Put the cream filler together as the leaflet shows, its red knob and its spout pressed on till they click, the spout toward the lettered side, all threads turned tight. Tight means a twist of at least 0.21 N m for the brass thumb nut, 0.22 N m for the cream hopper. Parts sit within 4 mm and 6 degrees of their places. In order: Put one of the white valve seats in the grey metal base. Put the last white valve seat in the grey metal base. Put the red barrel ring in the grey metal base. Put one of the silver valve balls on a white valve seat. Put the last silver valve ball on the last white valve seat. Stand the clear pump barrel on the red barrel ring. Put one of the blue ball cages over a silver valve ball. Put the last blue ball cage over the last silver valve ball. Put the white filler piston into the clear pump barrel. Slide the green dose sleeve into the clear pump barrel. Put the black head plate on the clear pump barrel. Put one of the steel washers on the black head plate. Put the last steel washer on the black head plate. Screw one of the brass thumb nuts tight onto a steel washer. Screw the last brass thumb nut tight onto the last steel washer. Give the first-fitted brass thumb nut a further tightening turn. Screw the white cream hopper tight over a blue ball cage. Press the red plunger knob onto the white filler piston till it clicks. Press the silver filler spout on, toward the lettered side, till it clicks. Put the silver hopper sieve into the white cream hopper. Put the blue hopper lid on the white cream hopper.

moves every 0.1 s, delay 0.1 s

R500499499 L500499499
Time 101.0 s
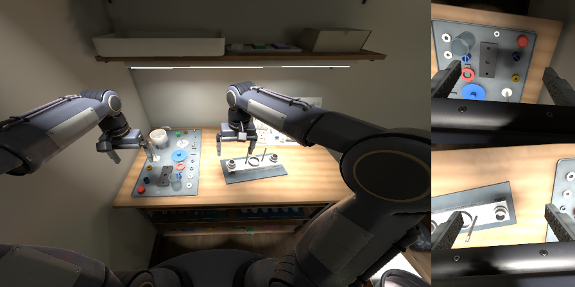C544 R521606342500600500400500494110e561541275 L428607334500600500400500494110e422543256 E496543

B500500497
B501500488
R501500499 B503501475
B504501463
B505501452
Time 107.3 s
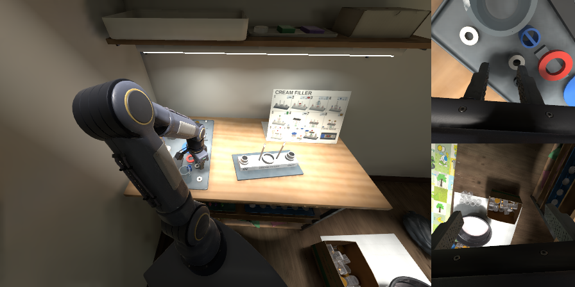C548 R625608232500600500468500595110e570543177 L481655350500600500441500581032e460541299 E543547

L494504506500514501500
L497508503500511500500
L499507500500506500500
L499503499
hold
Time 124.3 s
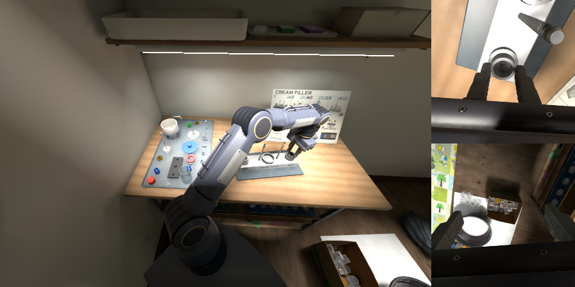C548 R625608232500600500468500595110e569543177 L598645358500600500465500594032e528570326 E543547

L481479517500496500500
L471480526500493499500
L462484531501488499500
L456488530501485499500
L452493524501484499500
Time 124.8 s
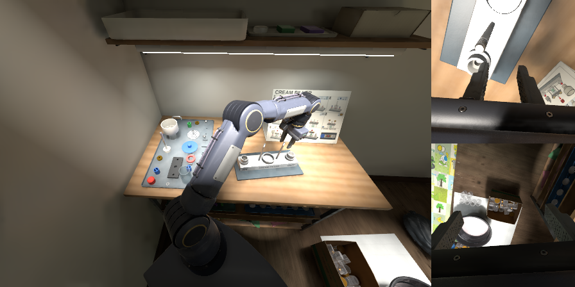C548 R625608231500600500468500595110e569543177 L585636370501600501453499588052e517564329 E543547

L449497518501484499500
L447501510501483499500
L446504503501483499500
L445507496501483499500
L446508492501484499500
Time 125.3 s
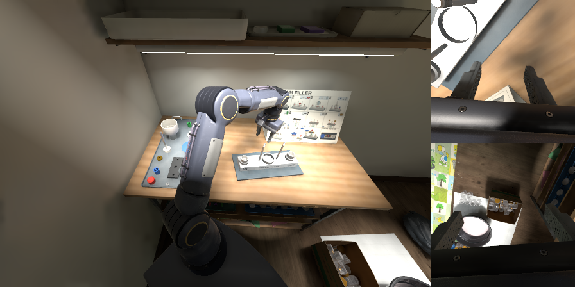C548 R625608232500600500468500595110e569543177 L559636376502600503429499571057e497553326 E543547

L446509489501483499500
L446510489501483499500
L447511488501484499500
L447511488501484500500
L446510488501483500500
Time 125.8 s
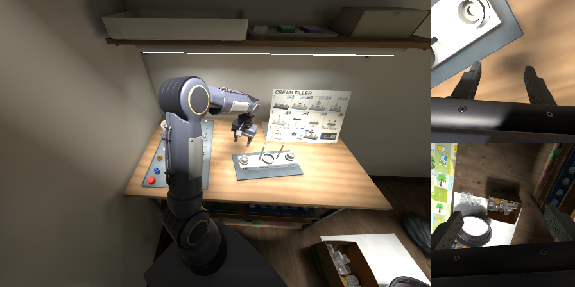C548 R625608232500600500468500595110e570543177 L531642371503600506412500547057e480545317 E543547

L446510490501483500500
L447509491501484500500
L446509492501484500500
L446509493501484500500
L444510493501485500500
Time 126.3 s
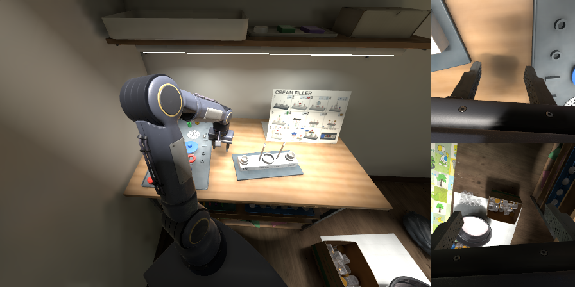C548 R625608232500600500468500595110e570543177 L503647367501600509402500519057e468542308 E543547

L446509494501490500500
L447509494501495500500
L450510495500498500500
L454511496
L468510498
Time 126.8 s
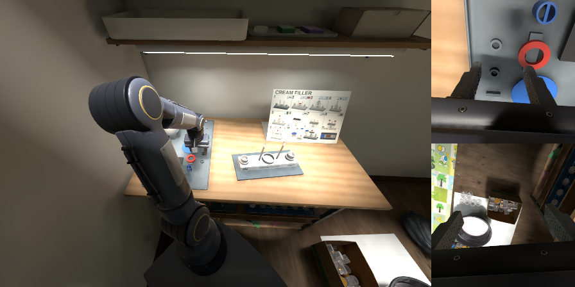C548 R625608232500600500468500595110e570543177 L476653365501600510400500506057e463541303 E543547

L480508498
L490505499
hold
hold
hold
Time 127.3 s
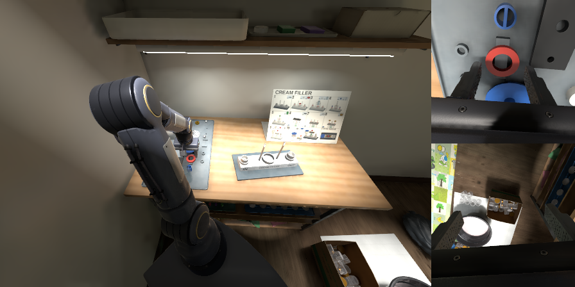C548 R625608232500600500468500595110e570543177 L469656364501600510400500506057e463542304 E543547

hold
hold
L501500499
hold
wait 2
L500506499
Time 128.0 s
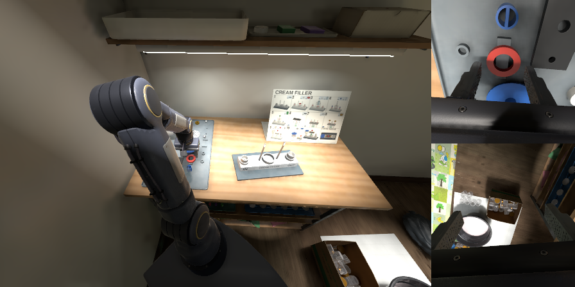C548 R625608232500600500468500595110e570542177 L469656364501600510400500506057e463542304 E543547

L500512499
L500514499
L500511499
hold
L499501499
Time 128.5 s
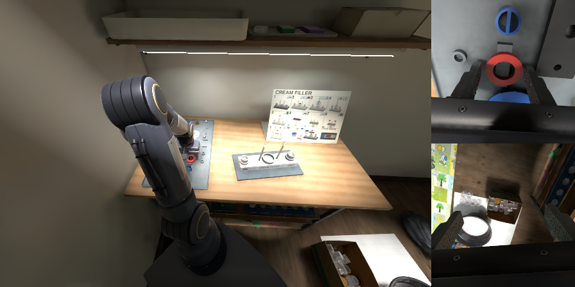C548 R625608232500600500468500595110e570542177 L469662364501600510400500506057e464543308 E543547

hold
L499500500500500500487
hold
hold
L500499499
hold
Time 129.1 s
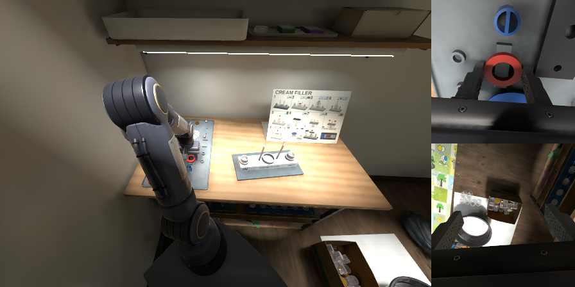C548 R625608232500600500468500595110e570542177 L469662364501600510400500506049e465543309 E543547

L500499499501500500491
hold
L500499499500500500500
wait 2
L499500500
hold
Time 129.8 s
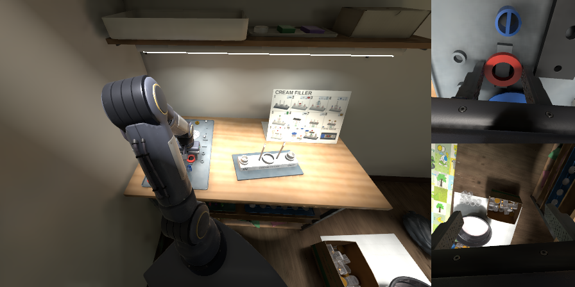C548 R625608232500600500468500595110e570543177 L469662364501599510400500506049e464543308 E543547

hold
hold
L501491499
L505482500
L516478502
L529480503500501500500
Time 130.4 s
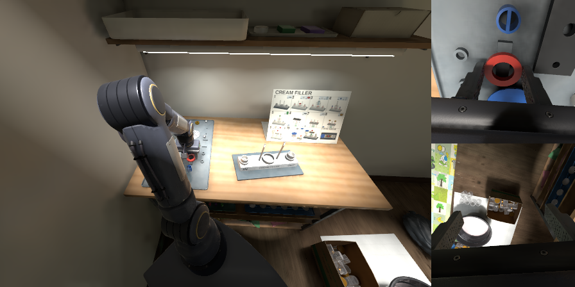C548 R625608232500600500468500595110e570543177 L471657364501599510400500506049e463542304 E543547

L541483504500506500500
L549484506500512500500
L552485507500518500500
L554486507500522500500
L553488506500524499500
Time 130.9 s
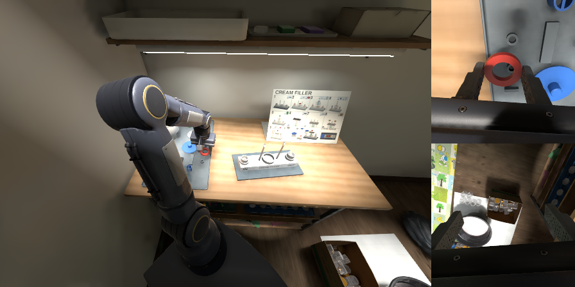C548 R625608232500600500468500595110e570543177 L494648367502600510403499525049e467542307 E543547

L554489506500525499500
L554489507500525500500
L553489507500524500500
L553489508500524499500
L552489508500524499500
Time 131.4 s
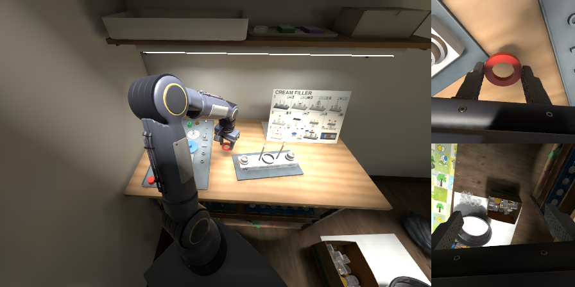C548 R625608232500600500468500595110e570543177 L523643371506600508424500564049e477545316 E543547

L553489507500524500500
L554490505500524500500
L554492501500524499500
L552495496501524499500
L548500485501524500500
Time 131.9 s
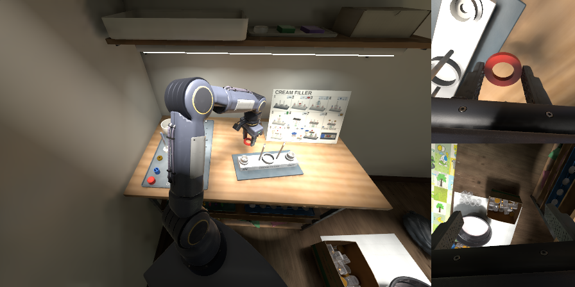C548 R625608232500600500468500595110e569543177 L550638373509600504458500591049e491551324 E543547

L543505473500523500500
L533511466500518499500
L523514465500513499500
L513515472500507500500
L506513483
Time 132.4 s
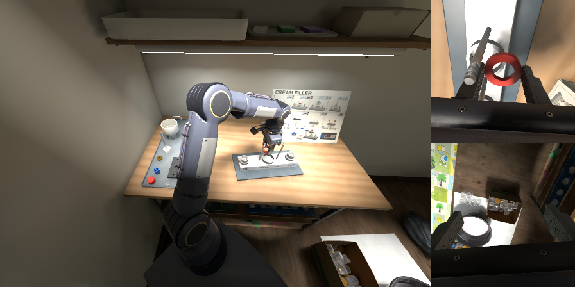C548 R625608232500600500468500595110e569543177 L569643359510600501490500599049e500553325 E543547

L501508493
hold
hold
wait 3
L498499500
hold
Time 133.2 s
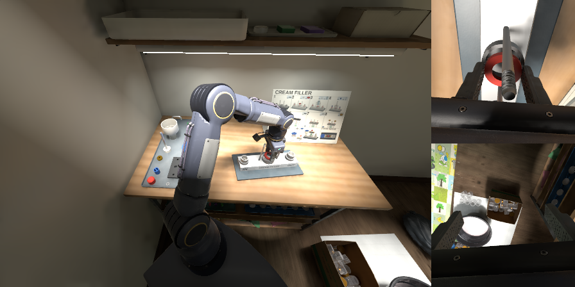C548 R625608232500600500468500595110e569543177 L570646356510600501490500600049e500553325 E543547

hold
hold
L499500499
L499503499
L499504499
L499505500
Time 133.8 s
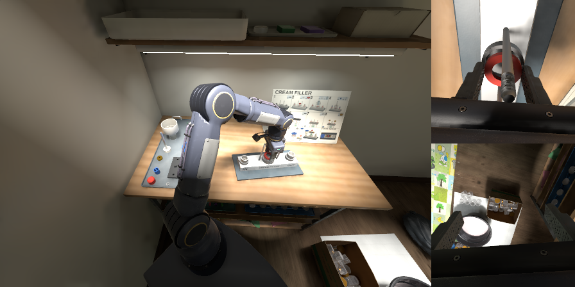C548 R625608232500600500468500595110e569543177 L569647356510600501490500600049e501553325 E543547

L499503500
L499502500
L499501499
L499501499
hold
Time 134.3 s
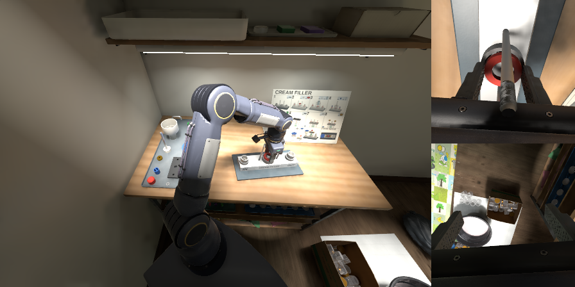C548 R625608232500600500468500595110e569543177 L569648356510600501490500600049e501554325 E543547

L499500500
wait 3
L499500499500500500510
L499500499500500500508
hold
L500499500
hold
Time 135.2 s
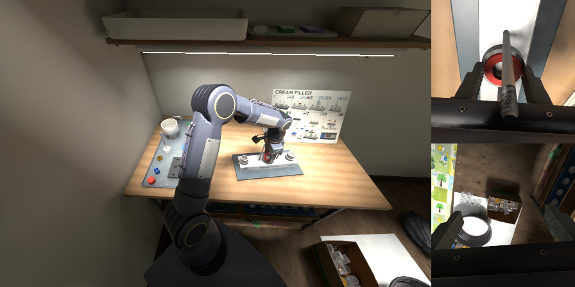C548 R625608232500600500468500595110e569543177 L569649356509600501490500600057e501554325 E543547

hold
hold
hold
L498490502
L496481507500499500474
L491475519500493500500
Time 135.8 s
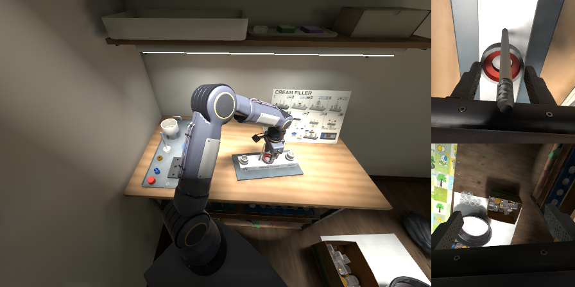C548 R625608232500600500468500595110e569543177 L569645357509600501490500599057e500553325 E543547

L485475530500486501500
L474480538500478501500
L465487538500473502500
L456496534499471502500
L452503528499471502500
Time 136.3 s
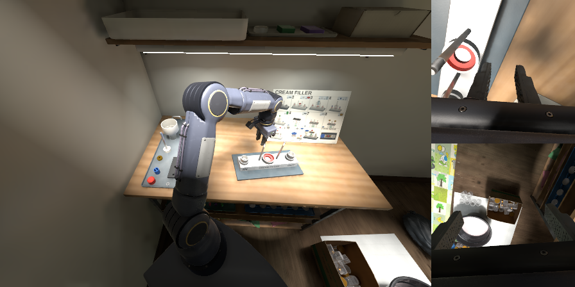C548 R625608232500600500468500595110e569543177 L555637375506600503453500588031e495552325 E543547

L448509524499471502500
L449511521499471501500
L449511520499471501500
L449511520499471501500
L449511520498471501500
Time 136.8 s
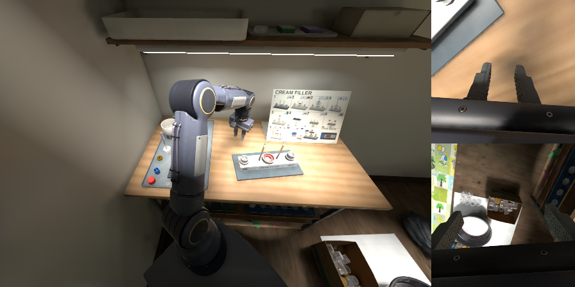C548 R625608232500600500468500595110e570543177 L529643387502600503415500553031e487551326 E543547

L449511521498471501500
L450510522498472501500
L451511522498475501500
L450511522499481500500
L451512522500489500500
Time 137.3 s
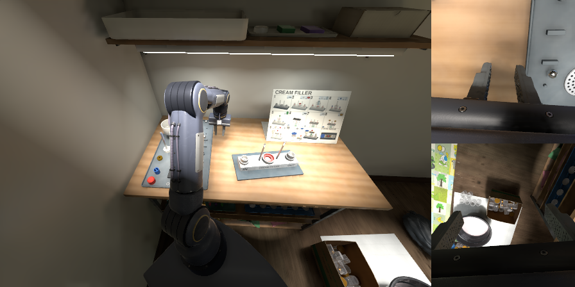C548 R625608232500600500468500595110e570543177 L503649398500600500400500509031e483555331 E543547

L454512521
L460512519
L471511514
L481509509
L492505503
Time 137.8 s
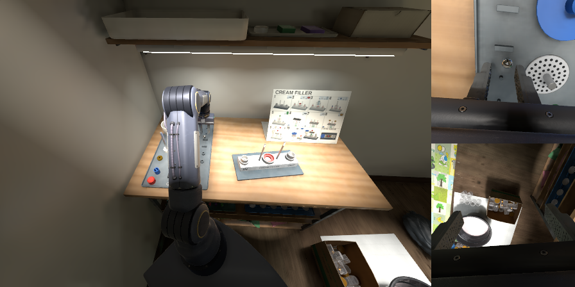C548 R625608232500600500468500595110e570543177 L486655407500600500400500506031e478561337 E543547

hold
L500499499
hold
L500500499
L500504499
L500510499
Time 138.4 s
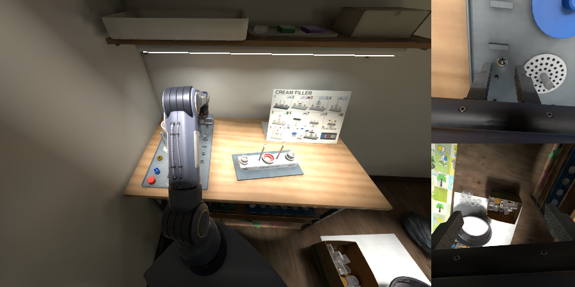C548 R625608232500600500468500595110e570543177 L485656407500600500400500506031e478561338 E543547

L500514499
L500515499
L500512499
L500509499
hold
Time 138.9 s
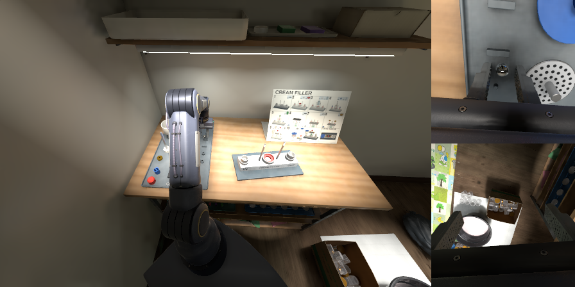C548 R625608232500600500468500595110e570543177 L485663407500600500400500506031e479564340 E543547

hold
hold
L500499500500500500485
hold
hold
hold
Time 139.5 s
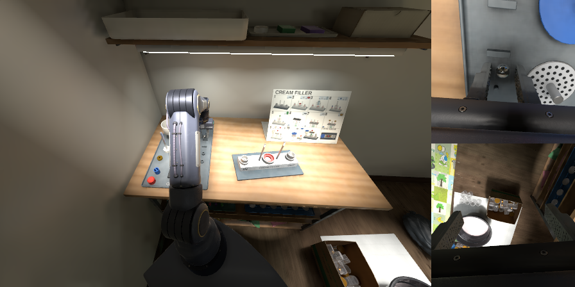C548 R625608232500600500468500595110e570543177 L485663407500600500400500506018e479564340 E543547

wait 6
L500499498
L501499498
hold
hold
hold
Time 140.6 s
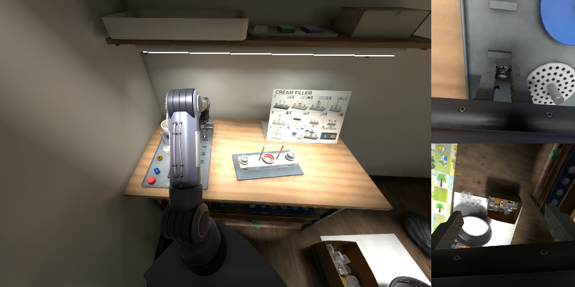C548 R625608232500600500468500595110e570543177 L486663407500600500400500506018e479564340 E543547

L500491499
L502482497
L509476489500503500500
L517476480500507500500
L525477473500513500500
L528480470500517500500
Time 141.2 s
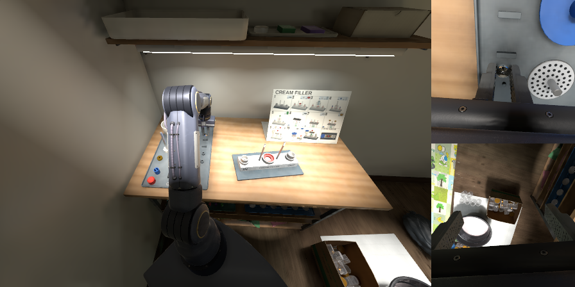C548 R625608232500600500468500595110e570543177 L490654402500600500401500512018e479557333 E543547

L530482468500519500500
L530484468500518500500
L531487467500518500500
L531490467500519500500
L531492468499519500500
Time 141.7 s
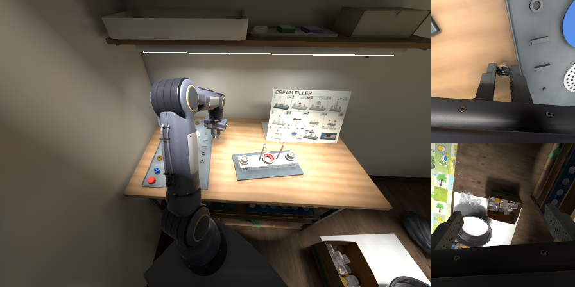C548 R625608232500600500468500595110e570543177 L506646385500600501410500544018e478548322 E543547

L531492468499518500500
L532492468500518500500
L532492467500519500500
L532493467500519500500
L533493466500518500500
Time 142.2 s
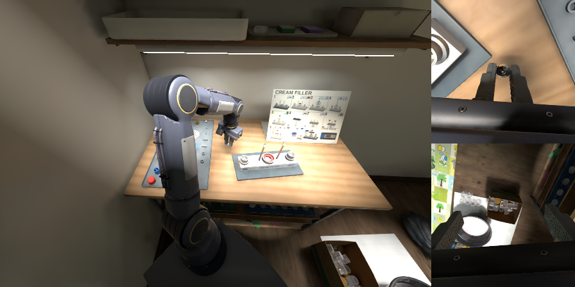C548 R625608232500600500468500595110e570543177 L523642369500600500430499572018e479545316 E543547

L533495466499512500500
L530497469499506500500
L523500475
L515502484
L506502492
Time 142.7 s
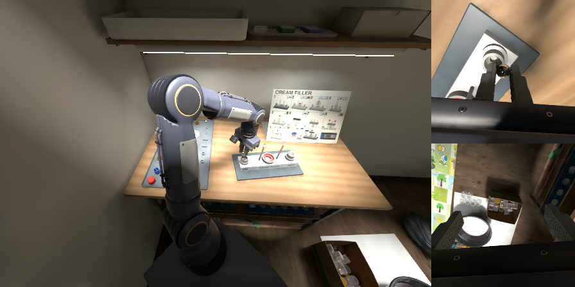C548 R625608232500600500468500595110e570543177 L537641354499600500442500582018e482544315 E543547

hold
hold
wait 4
L499499500
hold
hold
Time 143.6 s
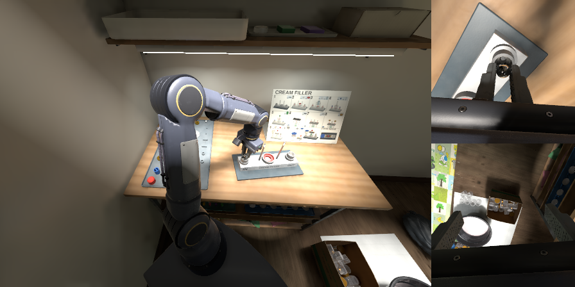C548 R625608232500600500468500595110e570543177 L539642353500600500442500581018e482544315 E543547

hold
L499501500
L499503500
L499505499
L499506499
L499506499
L499505499
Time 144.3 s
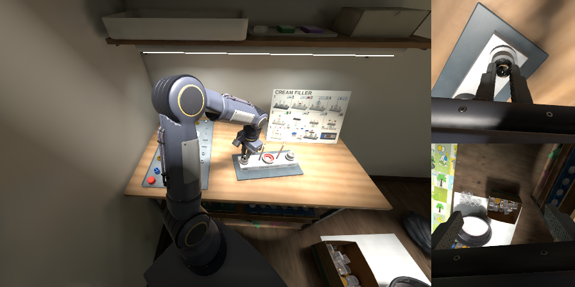C548 R625608232500600500468500595110e570543177 L538644353500600500442500581018e483545316 E543547

L499503499
hold
hold
hold
L500499500501500499508
hold
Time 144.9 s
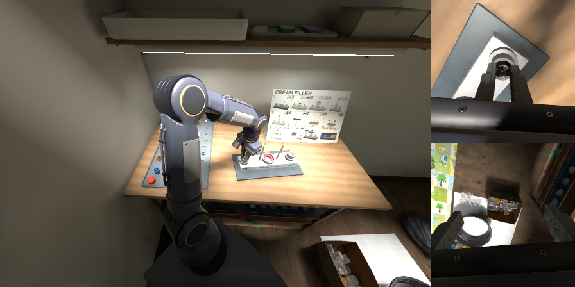C548 R625608232500600500468500595110e570543177 L538645353500600500442500581018e483545316 E543547

L499499499500500500500
hold
hold
hold
hold
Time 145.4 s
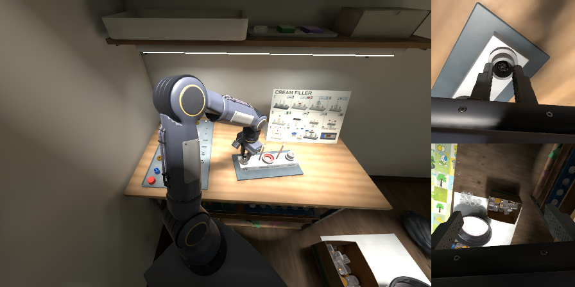C548 R625608232500600500468500595110e570543177 L538645353500600500442500581026e483545316 E543547

hold
L497494504
L493489510500500500511
L486489522500499499500
L479494533501497499500
L474498541502492498500
L472501545503488497500
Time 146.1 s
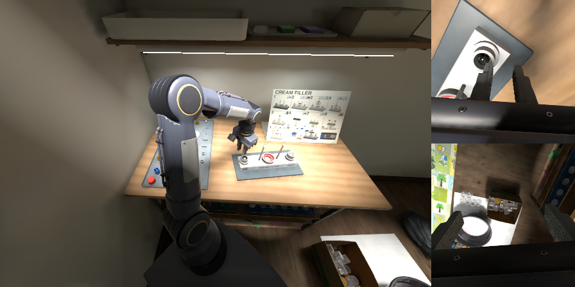C548 R625608232500600500468500595110e570543177 L532642363501600501440500580026e481545317 E543547

L471503548504484496500
L472504547504483496500
L471504548505482496500
L472504548505483497500
L473505548505483497500
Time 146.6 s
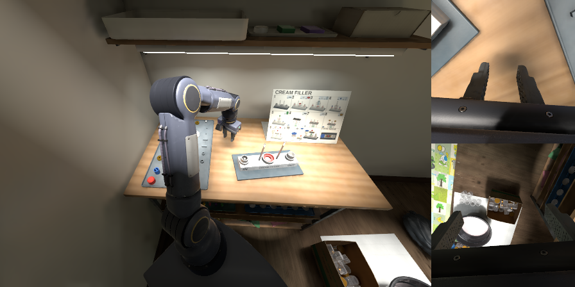C548 R625608232500600500468500595110e570543177 L518644388506599508419500559037e480550324 E543547

L473505550506483497500
L473506549506483497500
L474507547506483498500
L473508548506482498500
L473508549506482498500
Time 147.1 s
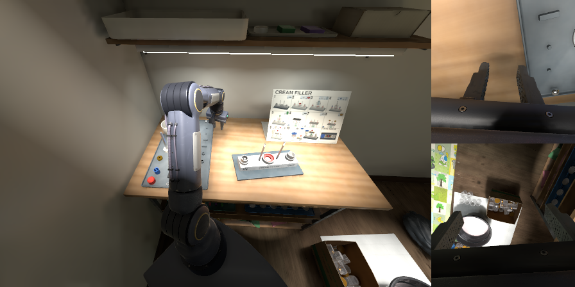C548 R625608232500600500468500595110e570543177 L504647414507598520405500532037e481559335 E543547

L472509549506483499500
L473509547506485500500
L474510544504489500500
L477510538503494500500
L483510528
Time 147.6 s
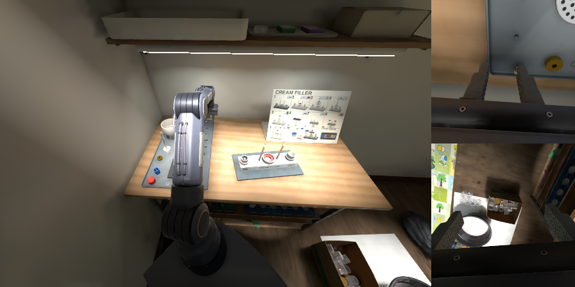C548 R625608232500600500468500595110e570543177 L491652438502596528400500507037e482575348 E543547

L489508518
L495504507
L499501501
hold
hold
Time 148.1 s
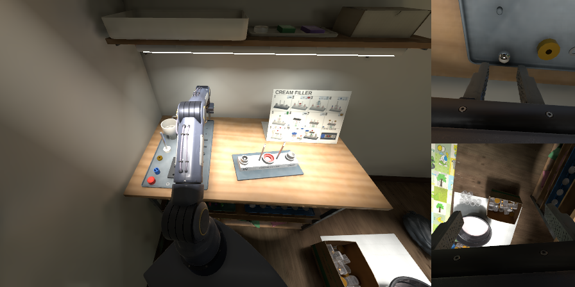C548 R625608231500600500468500595110e570543177 L487656445501595530400500506037e482581352 E543547

hold
hold
L501498499
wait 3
L500504498
L499509497
L499514497
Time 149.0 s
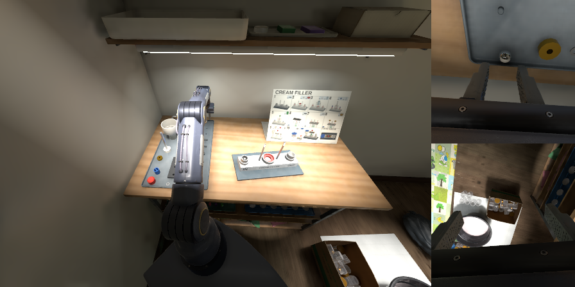C548 R625608232500600500468500595110e570543177 L487657445501596530400500506037e482581352 E543547

L498515498
L499513498
L499508499
L500504499
hold
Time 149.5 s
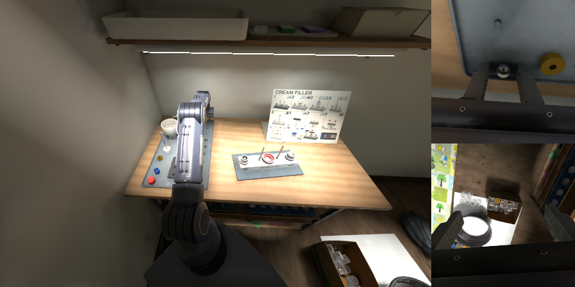C548 R625608231500600500468500595110e570543177 L487663445501595530400500506037e482583353 E543547

hold
L500498499500500500479
hold
hold
hold
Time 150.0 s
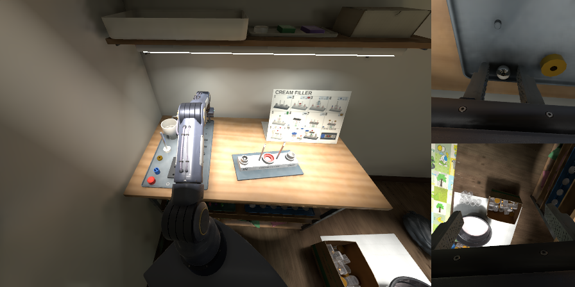C548 R625608231500600500468500595110e570543177 L487663445501596530400500506022e482583353 E543547

hold
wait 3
L501490498
L504482496
L514477489
L524478481500499500500
